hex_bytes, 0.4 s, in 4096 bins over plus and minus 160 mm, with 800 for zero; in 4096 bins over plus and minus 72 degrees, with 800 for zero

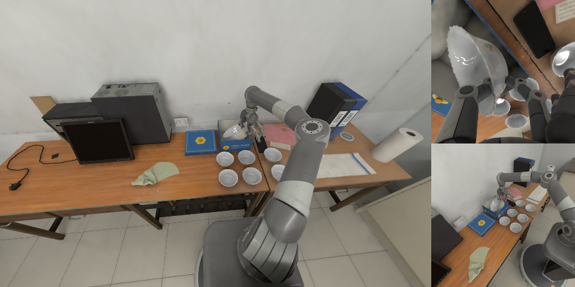R 211 690 734, 0 100 -1, 77 0 -64, 0, tips 0 -11 174, 30 121 160, 0 12 177, -30 117 161. Base. Head -5 48. Camera 1602, 0 74 67, 100 0 0

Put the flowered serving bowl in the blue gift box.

7FE7ECACD7C9804801FFF800800800800800800800800800800800800800800800800800
